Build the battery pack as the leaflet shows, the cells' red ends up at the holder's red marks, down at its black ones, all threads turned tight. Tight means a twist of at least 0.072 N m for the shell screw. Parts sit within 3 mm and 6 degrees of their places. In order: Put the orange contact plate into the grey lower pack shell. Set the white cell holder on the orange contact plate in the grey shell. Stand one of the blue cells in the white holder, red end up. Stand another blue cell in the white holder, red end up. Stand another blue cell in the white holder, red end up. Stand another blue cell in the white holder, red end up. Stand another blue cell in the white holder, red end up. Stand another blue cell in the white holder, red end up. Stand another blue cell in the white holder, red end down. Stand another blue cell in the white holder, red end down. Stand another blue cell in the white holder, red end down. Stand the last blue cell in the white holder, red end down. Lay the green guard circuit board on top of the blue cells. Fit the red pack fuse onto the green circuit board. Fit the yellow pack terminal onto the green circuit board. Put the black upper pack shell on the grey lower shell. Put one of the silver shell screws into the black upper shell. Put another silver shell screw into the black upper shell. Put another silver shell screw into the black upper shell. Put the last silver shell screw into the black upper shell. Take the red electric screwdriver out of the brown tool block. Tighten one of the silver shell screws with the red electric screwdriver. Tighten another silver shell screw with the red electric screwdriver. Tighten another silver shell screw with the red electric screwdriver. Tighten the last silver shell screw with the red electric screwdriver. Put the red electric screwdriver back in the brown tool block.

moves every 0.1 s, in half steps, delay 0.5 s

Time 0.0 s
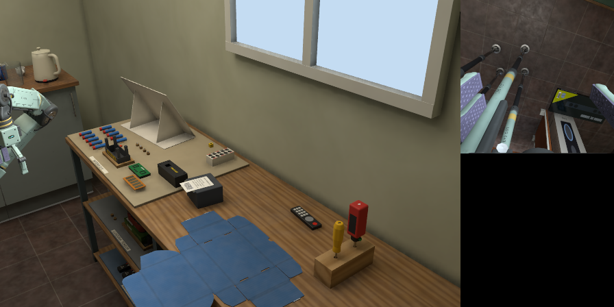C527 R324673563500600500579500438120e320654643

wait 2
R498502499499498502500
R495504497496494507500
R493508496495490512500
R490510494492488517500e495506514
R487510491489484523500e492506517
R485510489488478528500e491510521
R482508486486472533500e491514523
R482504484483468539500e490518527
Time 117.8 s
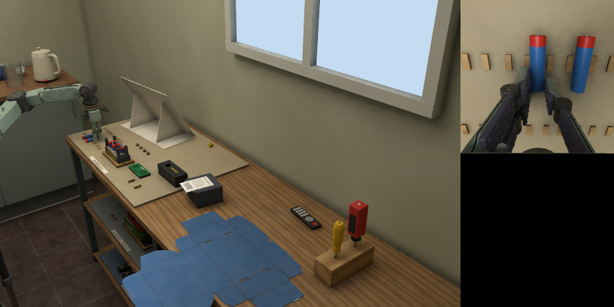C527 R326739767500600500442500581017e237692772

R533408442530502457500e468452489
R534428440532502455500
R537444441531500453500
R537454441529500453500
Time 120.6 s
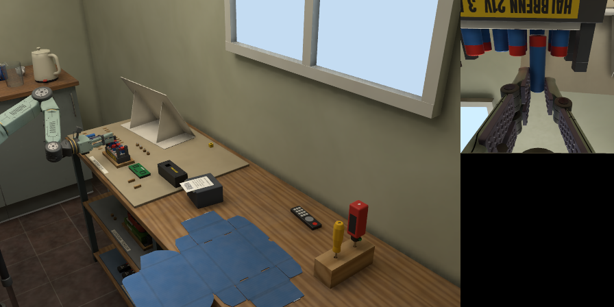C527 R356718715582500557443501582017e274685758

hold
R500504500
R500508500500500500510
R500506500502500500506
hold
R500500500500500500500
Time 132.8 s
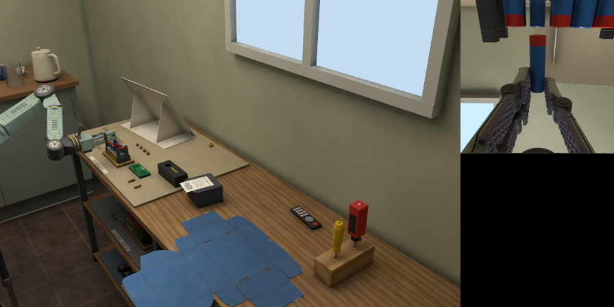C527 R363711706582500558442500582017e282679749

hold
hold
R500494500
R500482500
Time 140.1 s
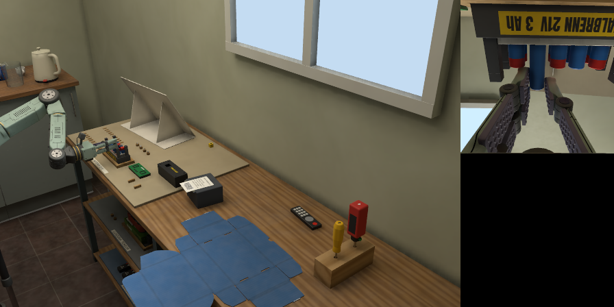C527 R363721706582500558442501582022e286685749

R507448496482498502514
R518442489463496507500
R527456483445494510519
R531470482439492511500
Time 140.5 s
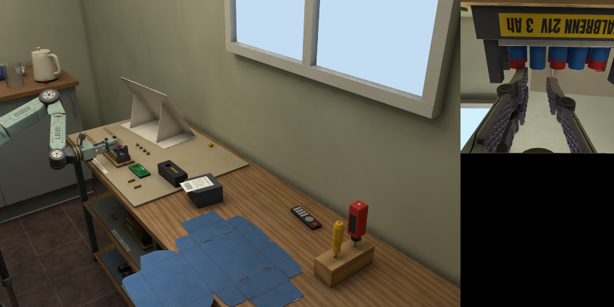C527 R363721706582500558442501582023e286685749

R529478482443490510511e512518497
R529484482447486511500e513488486
R529486482447480511512e519478477
R528494481446476514500e523478469
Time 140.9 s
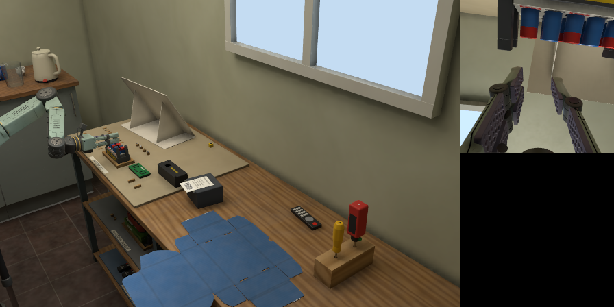C527 R365712704580514558440514579039e284683750

R530498480442470517509e528480464
R530504480441466519500e528480462
R531508478441464519504e528488464
R531516478443464520500e532508465
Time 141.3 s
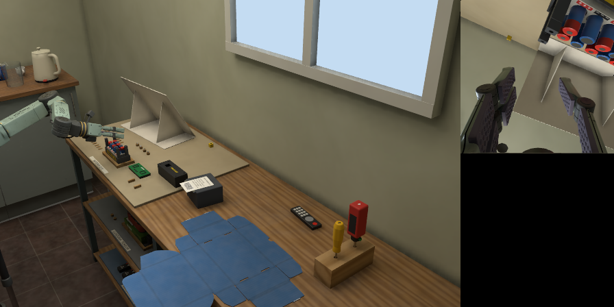C527 R371708701573543553432539562055e286687749

R530520478445464520500e530510466
R526526481453464520500e525504467
R523524484462466520500e526504465
R523530484465462525500e534512454
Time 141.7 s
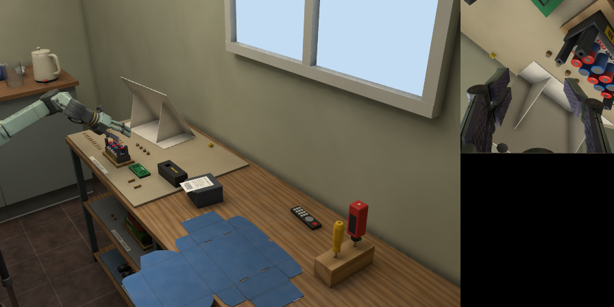C527 R378708697554572544416548525068e291682742

R525540483466458529500e534506446
R526554481467456531500e535516442
R526564481468456529500e535532444
R517568487478470520500e525540467
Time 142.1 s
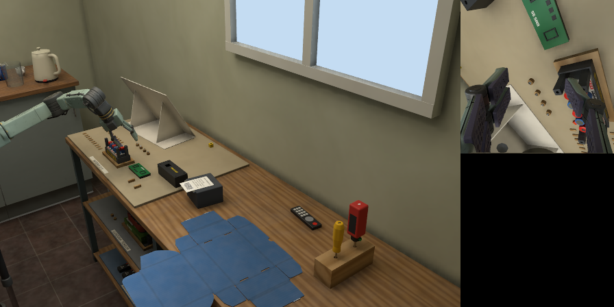C527 R384712692533591525408537485069e298683735

R509562496488484511500e514534488
R502536500
R502512500
hold
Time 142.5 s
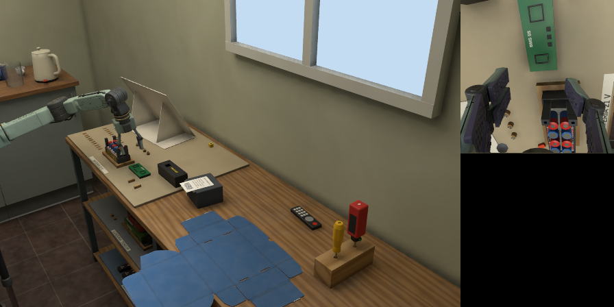C527 R389721689508599507413510452069e305685724

hold
R500520500
R500538498
R500542498
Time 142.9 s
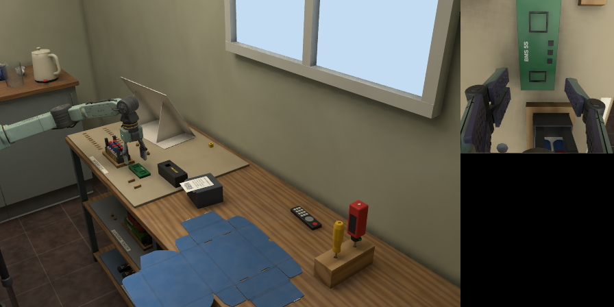C527 R391731687500600500418499442069e309692719

R500530500
R500518502
hold
R500500500
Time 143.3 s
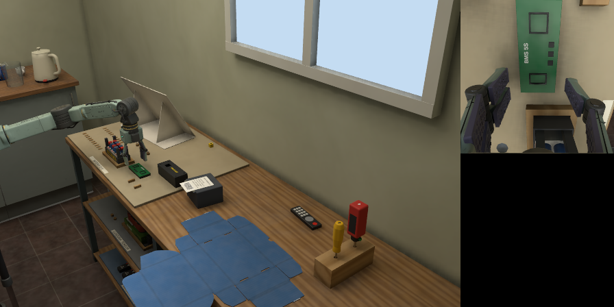C527 R391734687500600500418500442069e309693720

R500498500500502500476
hold
R500500500500500500500
hold
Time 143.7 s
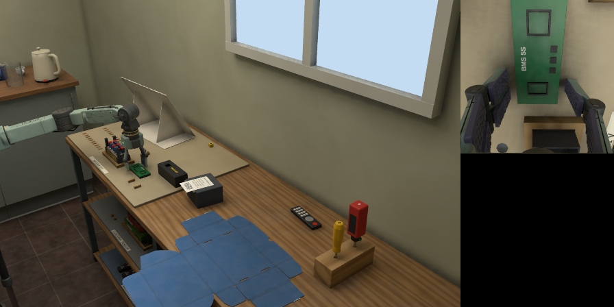C527 R391739687500600500418500442069e309697721

hold
hold
hold
hold
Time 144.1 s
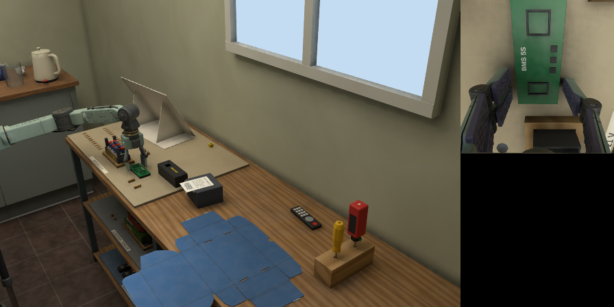C527 R391739687500600500418500443060e309697721

R500500500500500500490
hold
hold
hold
hold
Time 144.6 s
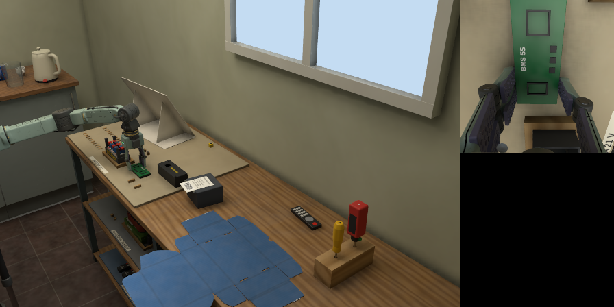C527 R391739687500600500418500443051e309697721

R500474500
R497446503
R488414511e493452498
R479404524e484446508
R470408534e475442523
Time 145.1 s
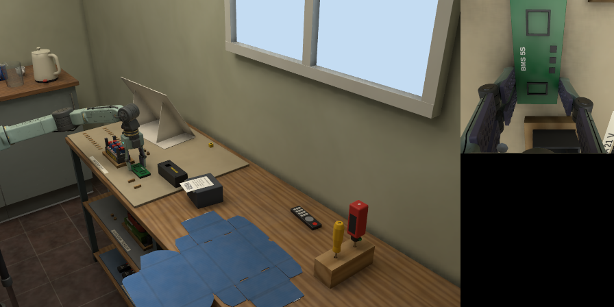C527 R391739687500600500418500443051e309697721

R461424543e468446535
R460440545e465460540
R458452546e465474542
R446458557e456482556
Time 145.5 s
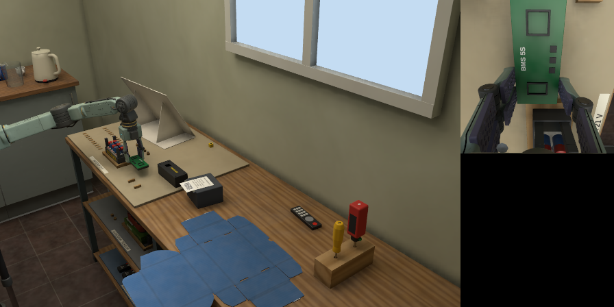C527 R389727689500600500418500443051e309692720

R437466569e445490569
R438480571e441486569
R445500561e441484560
R450518556e442492556
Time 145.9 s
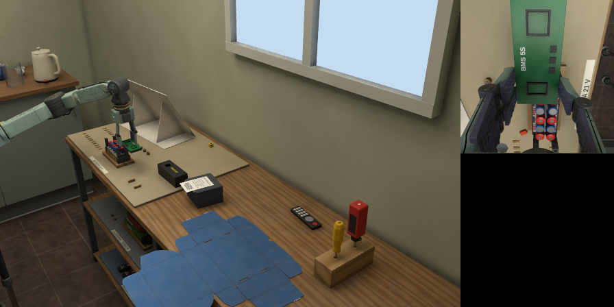C527 R381712697501600500418500443051e302681727

R452526553e446508555
R465536540e459520543
R479538524
R492526510
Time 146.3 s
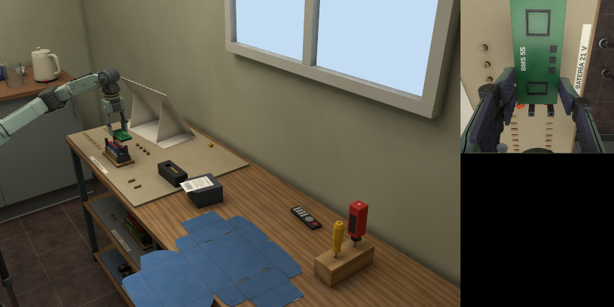C527 R369706710501600500418501443051e292678740

hold
R500500500
hold
R500504500
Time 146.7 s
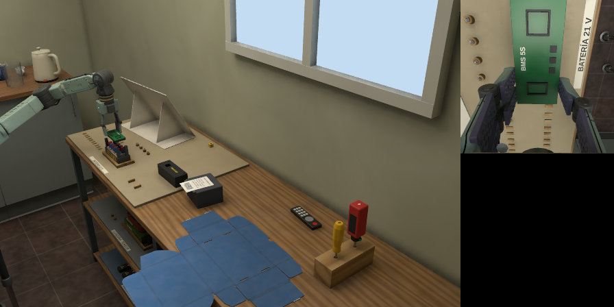C527 R360712720500600500418500443051e281678751

R500518500
R500530500500498500500
R500532500
R500522500
R500512500
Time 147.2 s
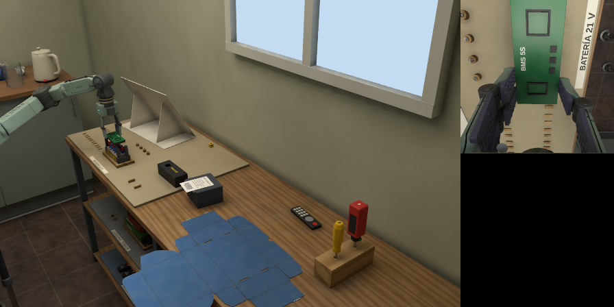C527 R360714721500600500418500443051e279680752

hold
hold
hold
R500504500
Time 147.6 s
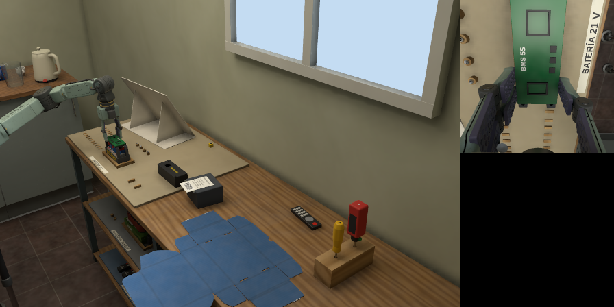C527 R360719721500600500419500442051e279683754

R500508500
R500512500
R500510500
R500506500
hold
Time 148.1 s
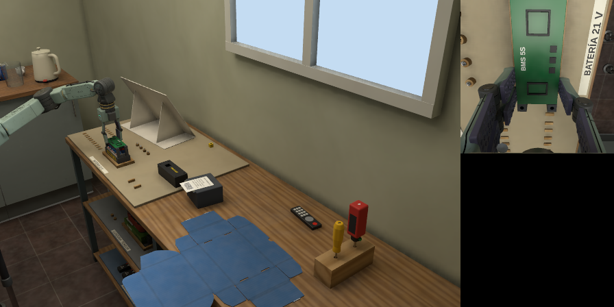C527 R360721721500600500419500442051e279684754

hold
R500500500500500500510
R500500500500500500507
hold
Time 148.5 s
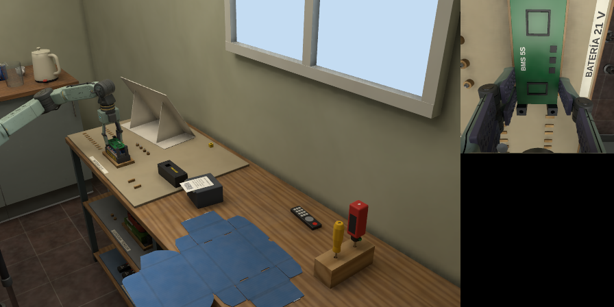C527 R360723721500600500419500442051e279685754

hold
hold
hold
R500472500e499480494
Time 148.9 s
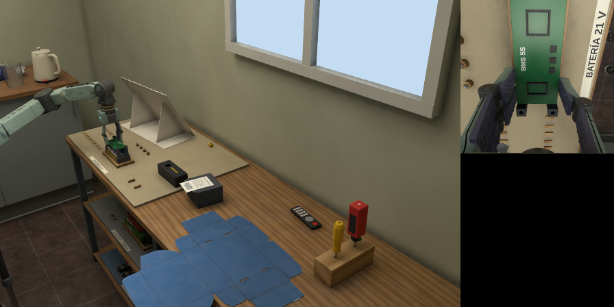C527 R360723721500600500419500442053e279685754

R500448500500496500496e499466488
R500442508500472500500
R501458520500446500492
R502476531500426500500e489478499
R501490535500416500493e486480501
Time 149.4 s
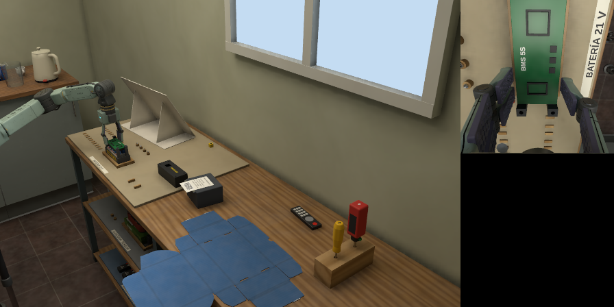C527 R360723721500600500419500442058e279685754

R501502535500412500500e487488505
R501506535500410500492e487490505
R500506533500410500500e487490505
R501506535500408500493e488490503
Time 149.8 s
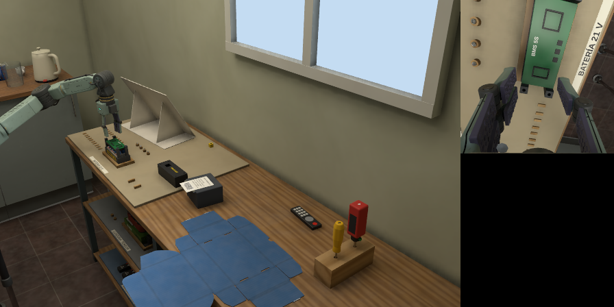C527 R360712723500600500436500423050e279679752

R501506535500410500500e488490503
R502510534500412500493e488492503
R501518535500410500500e489498507
R500530533500412500494e490502509
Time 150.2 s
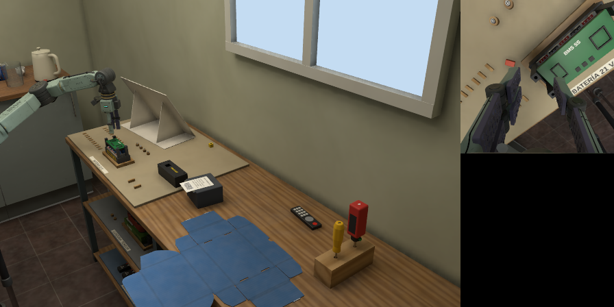C527 R360713731500600500494500400039e276676753

R502554531500420500500e489512513
R502574526500434500500e489520515
R500576516500458500500e492528517
R500560506500482500500
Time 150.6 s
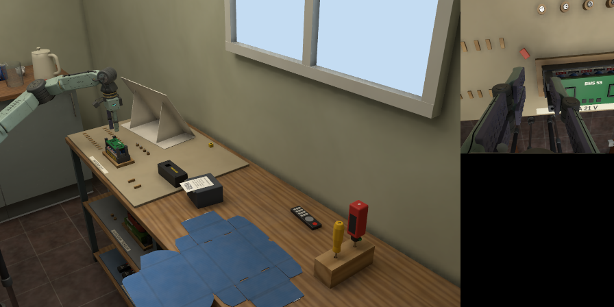C527 R360714738500600500556500417029e274674754

R500536500
hold
R500500500
hold
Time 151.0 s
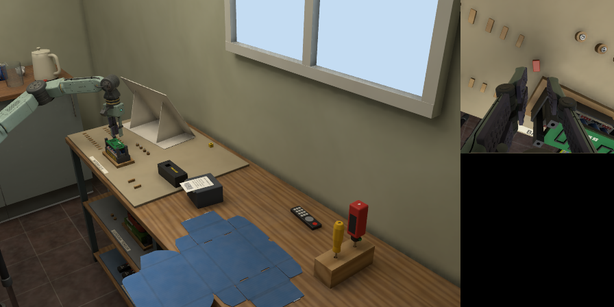C527 R360726744500600500590500456025e272676756

R500502500
R500516500500502500500
R500532502500506500500
R500536502
R500528500
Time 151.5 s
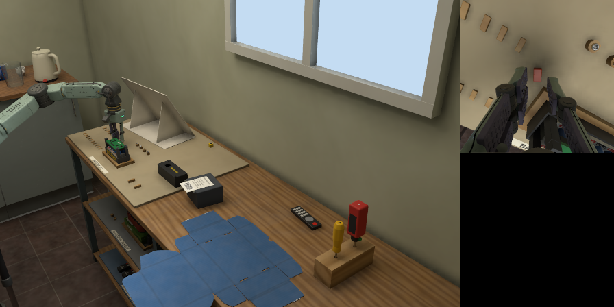C527 R360733744500600500592500460025e271680758

R500514500
hold
R500500500
R500500500500500500476
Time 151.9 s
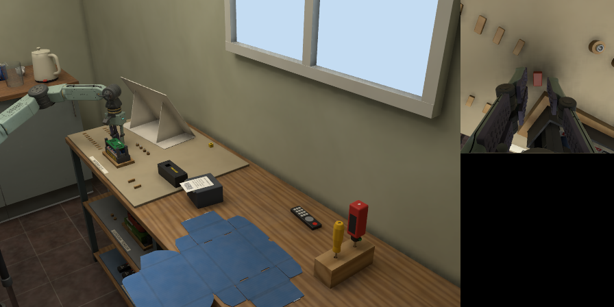C527 R360737744500600500591500458025e271682758

hold
R500500500
hold
hold
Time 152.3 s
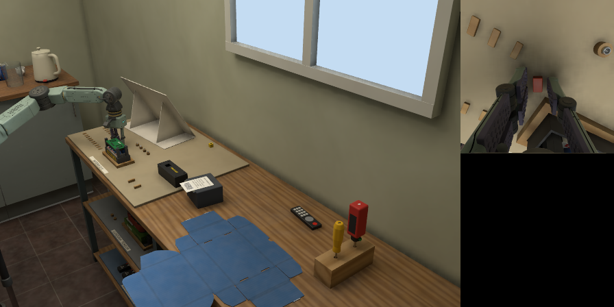C527 R360740744500600500591500458025e271684759

hold
hold
hold
R500476500e499480494
